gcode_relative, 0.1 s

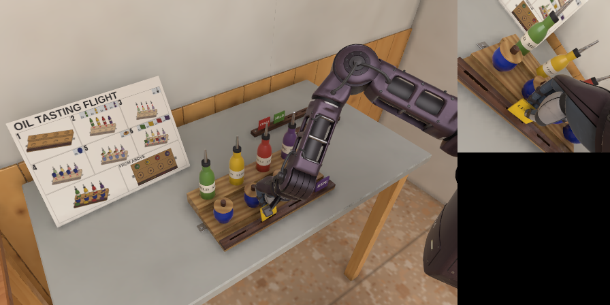R 468 -30 73, -8 -11 -99, 90 -43 -2, 0, tips 13 33 104, 20 45 105, 6 45 105, -9 35 47, -18 35 43. Base. Camera 261 514 766, 39 -64 -66, -86 -52 0

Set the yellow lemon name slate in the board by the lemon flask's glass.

G91 G1 X0.4 Y-0.2 Z-0.6
